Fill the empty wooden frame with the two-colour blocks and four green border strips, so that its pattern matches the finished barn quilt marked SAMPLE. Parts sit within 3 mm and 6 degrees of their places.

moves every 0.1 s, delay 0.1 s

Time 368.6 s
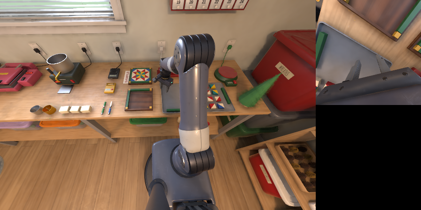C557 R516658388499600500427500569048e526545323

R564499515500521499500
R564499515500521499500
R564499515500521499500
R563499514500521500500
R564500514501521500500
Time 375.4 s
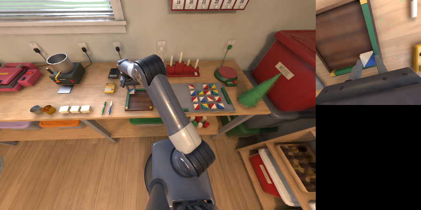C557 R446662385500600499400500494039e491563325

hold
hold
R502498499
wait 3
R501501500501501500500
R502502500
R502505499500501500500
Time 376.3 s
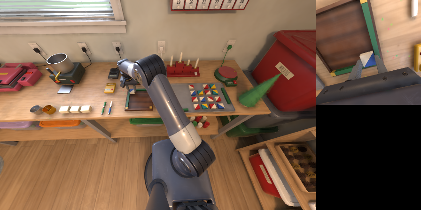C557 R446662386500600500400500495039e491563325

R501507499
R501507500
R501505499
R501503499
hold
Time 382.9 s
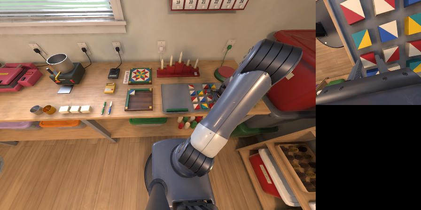C557 R600668356500600500493500600039e569544312

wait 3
R499492499
R497484500
R483477503500498500500
R467475507500496500500
R451482510500490500500
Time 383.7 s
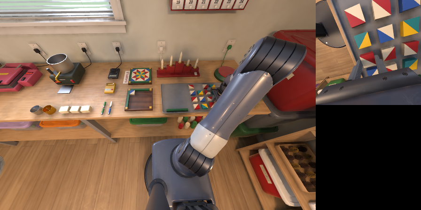C557 R595661357500600500491500600039e562539308

R441491512500483500500
R437496514500479500500
R436499514500478501500
R435500514500478501500
R435500514500478501500
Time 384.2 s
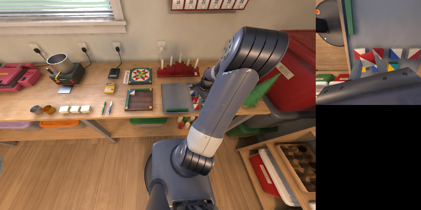C557 R562657364501600500458500591039e546535309

R435500514500478501500
R435500514500477501500
R435500514500477501500
R435500514500478501500
R435500514500478501500
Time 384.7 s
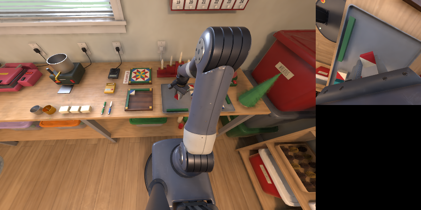C557 R527657371501600500425501566039e530537313

R436500514500478501500
R436500514500478501500
R435500514500478501500
R436500514500478501500
R436500514501478501500
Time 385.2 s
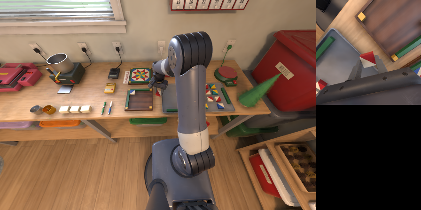C557 R492657378500600499405501530039e513544319

R438500514501478500500
R441501513500480500500
R450504511500485501500
R463506508500491501500
R477507505
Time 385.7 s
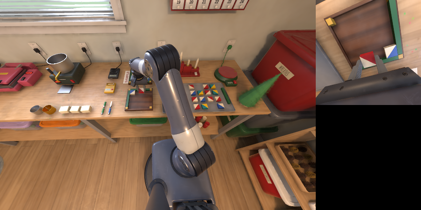C557 R461659385501600500400501496039e498556324

R488507502
R496504500
R499502500
hold
hold
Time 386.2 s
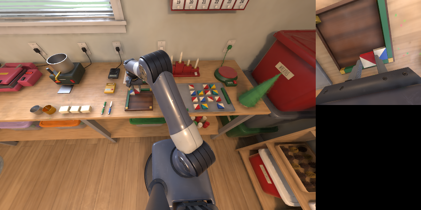C557 R456662386500600500400500494039e495559325

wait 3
R502498499
hold
hold
R502499499
hold
hold
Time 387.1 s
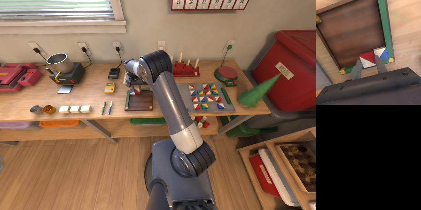C557 R456662386500600500400500494039e496559325

R501501500
R501504500500501500500
R501507500
R501507499
R501506499
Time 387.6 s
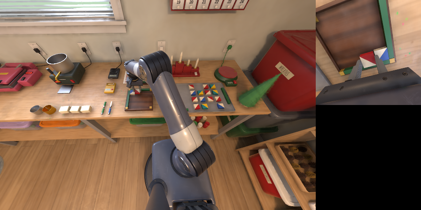C557 R456665386500600500400500495039e495560326

R501504499
R501502499
hold
R501500499
hold
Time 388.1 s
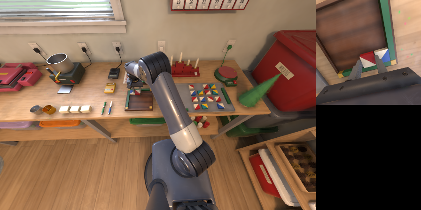C557 R456666386500600499400500495039e495561327

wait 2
R500498500
R499498501
hold
R501500499501500500510
R501499499501500501509
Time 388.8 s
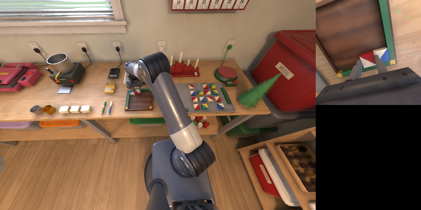C557 R456666386500600500400500495040e495561327

hold
R501499500500500500500
hold
hold
hold
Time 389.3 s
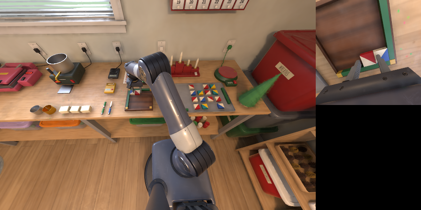C557 R455666387500600500400500495048e495561327

R503492498
R507485497
R522481493
R538483489
R552488484
R559494482500499500500
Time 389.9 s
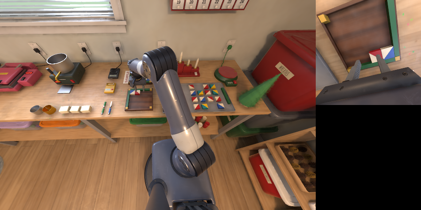C557 R467659383500600500400500495048e504550322

R563497481
R564498481500498499500
R564499480
R564500480500499500500
R563500481500499500500
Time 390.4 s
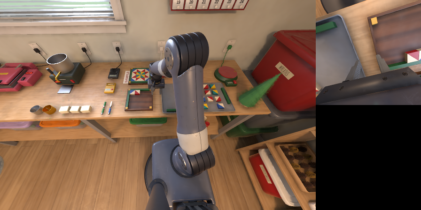C557 R501658374500600500400500492048e521539315

R563499481499498499500
R563499481
R564500481500499499500
R563500481500498499500
R562500482
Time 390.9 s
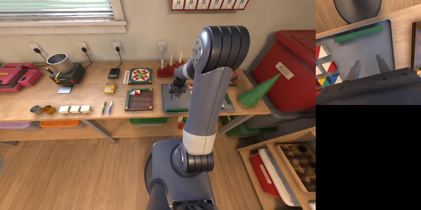C557 R535658364499600500401499490048e537534308

R562501482500499499500
R560503483500499499500
R549506486500499499500
R538508489
R523509493
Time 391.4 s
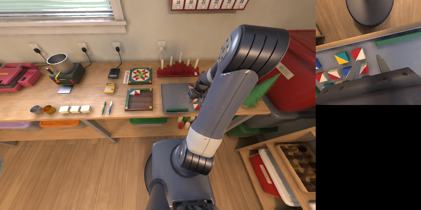C557 R565660355499600500401499488048e550534306

R512509497
R505506500
R502503500
hold
hold
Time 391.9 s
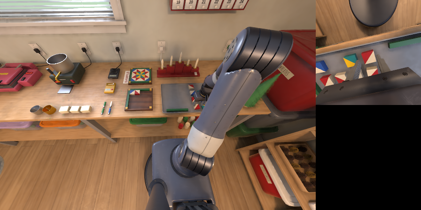C557 R570663354500600500401500488048e552536308

hold
hold
hold
R499500500
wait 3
R499504500
R499509500500501500500
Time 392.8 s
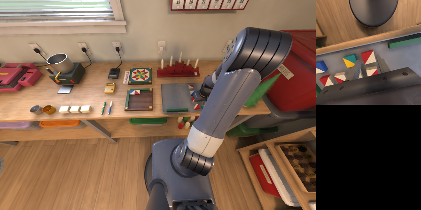C557 R570664354500600500401500488048e552536309

R499509500
R500507500
R500505500
hold
hold
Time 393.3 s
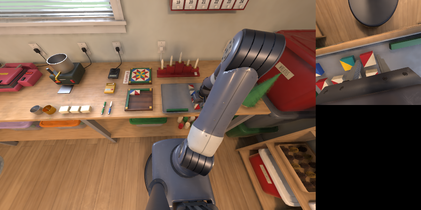C557 R569668355500600500401500488048e553538312

R500500499500500500488
hold
hold
hold
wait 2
R500493499
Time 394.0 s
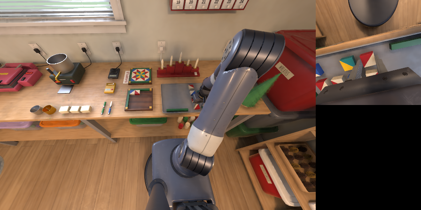C557 R569668355500600500401500488039e553538312

R498485500
R487478504
R473477508
R457482513
R447490517500501501500
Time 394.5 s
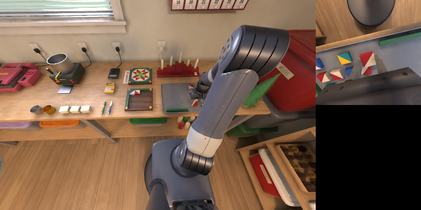C557 R558658358501600500401501488039e545533306

R442496518
R441499518500501501500
R441500519
R441500519500501501500
R441500518
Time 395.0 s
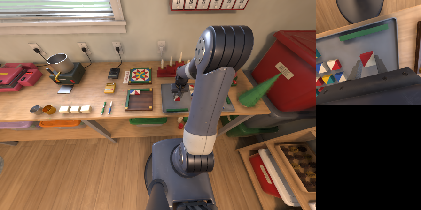C557 R526657368501600500400501490039e531536311

R441500518501501501500
R441500519
R442500519500501501500
R442500518
R442500518500501501500
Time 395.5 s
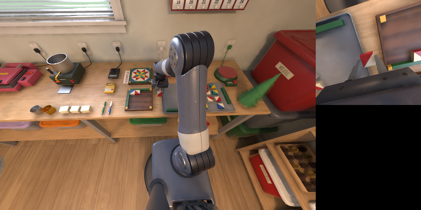C557 R494657378501600500400501492039e516542318

R443501518
R447502517500501501500
R457504513
R470506509
R482507506
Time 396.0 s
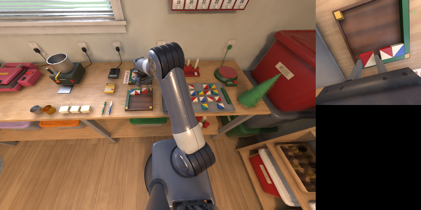C557 R468659386500600499400500494039e502553324

R491506503
R497504501
R500502499
R501501499
hold
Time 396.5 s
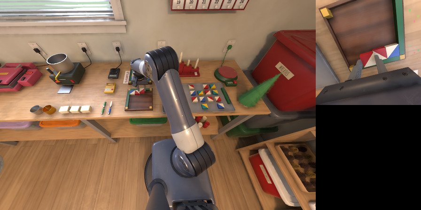C557 R465662387500600500400500493039e501556325

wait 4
R502498499
hold
hold
hold
R502501498500501500500
R503502498500502500500
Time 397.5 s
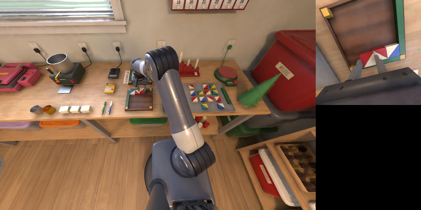C557 R466662386500600500400500494039e501555325

R502504499
R501506500
R501507500
R501506499
R501503499
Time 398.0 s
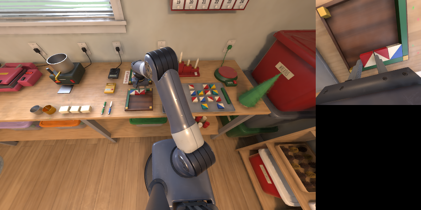C557 R466665386500600500400500495039e500557326

R501501499
hold
hold
hold
R500499500
R499499501
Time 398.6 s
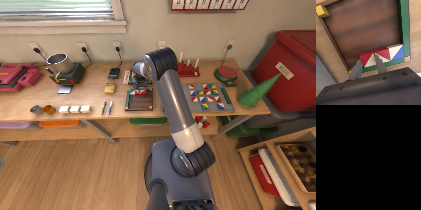C557 R466666386500600500400500495039e500557327

R499499501
R500499500501500500509
hold
hold
hold
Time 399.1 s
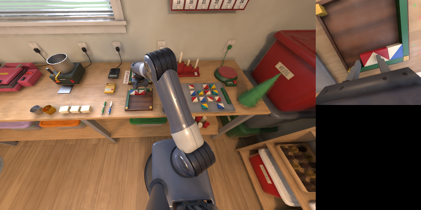C557 R465666387500600501400500495048e500558327

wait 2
R503492499
R507486499
R522482499
R539483499
R554488499
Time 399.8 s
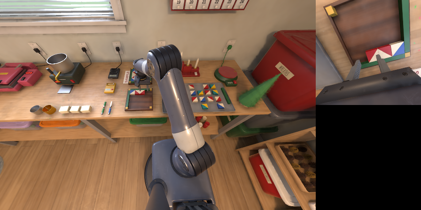C557 R475660387500600501400500495048e506552324

R561494499500499500500
R564497498
R564499498
R565500499
R565499499500499499500
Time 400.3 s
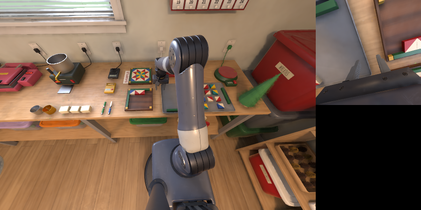C557 R508658387499600501400499494048e523545323

R566499498
R565499498
R565499499
R564500499500499499500
R564501498
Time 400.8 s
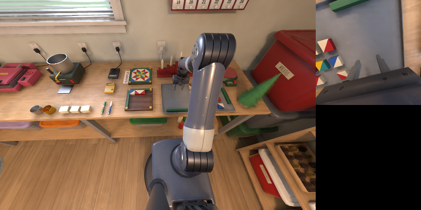C557 R547658387500600500400500492048e539544323

R560503498
R550506499
R537509499500499500500
R522509500
R511508500500500499500
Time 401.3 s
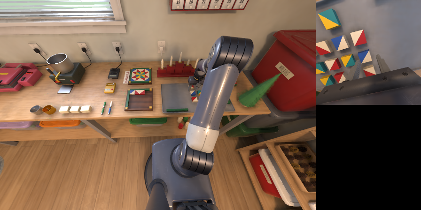C557 R567662387499600500400499492048e551548325

R503506499
R501503499
hold
hold
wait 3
R499500499
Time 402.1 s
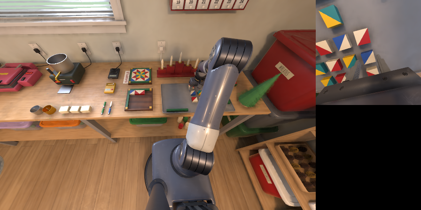C557 R568664387500600500400500492048e552548326

hold
R499499499
hold
hold
R501504500
R502508500500501500500
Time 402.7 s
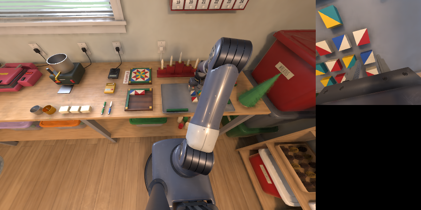C557 R568665387500600500400500492048e552549326

R501509499
R500507499
R500504499
R500502499
hold
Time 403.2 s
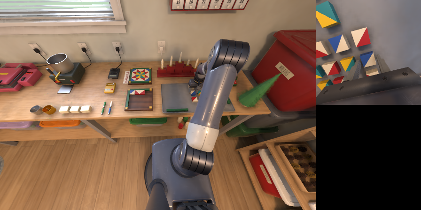C557 R568668387500600500400500493048e552551328

hold
R500499499500500500488
hold
hold
hold
hold
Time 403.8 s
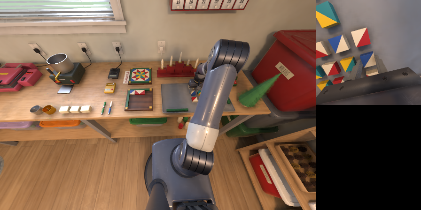C557 R568668387500600500400500493039e552551328

hold
R500492499
R497483499
R483476500500496500500
R465475500500490500500
R449482499500479500500
R438491500500469500500
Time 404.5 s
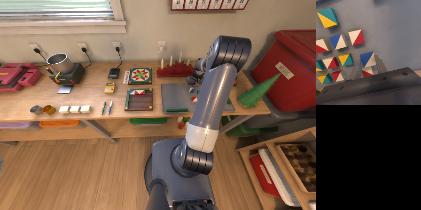C557 R557658387500600500402500481039e544544323

R433497500500465500500
R433499500500465501500
R433499500500464501500
R434499500500464501500
R434500500500465500500
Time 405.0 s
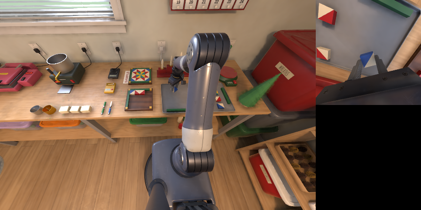C557 R521657387500600500434500424039e527544322

R434500500500465500500
R434500500500465501500
R438501500500467501500
R446503500500473501500
R458506500500481501500
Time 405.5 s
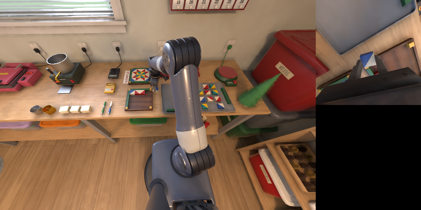C557 R486658387500600500493500400039e510549324

R475507500501490501500
R488506500
R495505499500500500500
R499503499
hold
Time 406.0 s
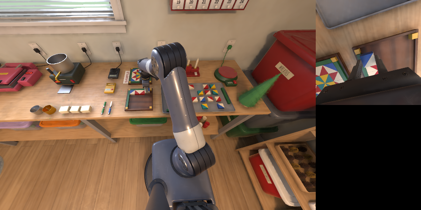C557 R476661387500600500506500400039e506553325

hold
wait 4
R502499499
hold
hold
hold
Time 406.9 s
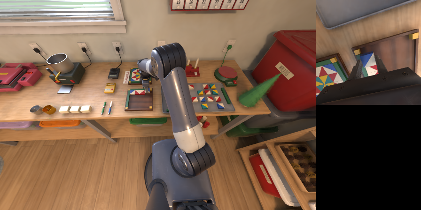C557 R476662387500600500506500400039e506553325

R502501499
R502503499500501500500
R502505499
R501507499
R501507499
R501506499
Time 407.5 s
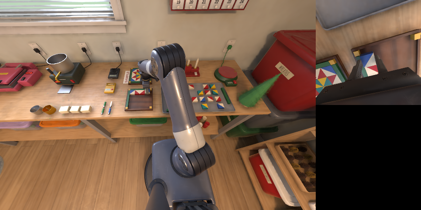C557 R476665387500600499505499400039e505554326

R501503499
R501501499
hold
hold
hold
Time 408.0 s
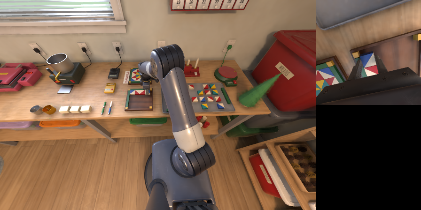C557 R476666387500600499505499400039e505555327

R499499500
R498499501
hold
R500499500501500501510
R500499499501500501509
R501499499500500500500
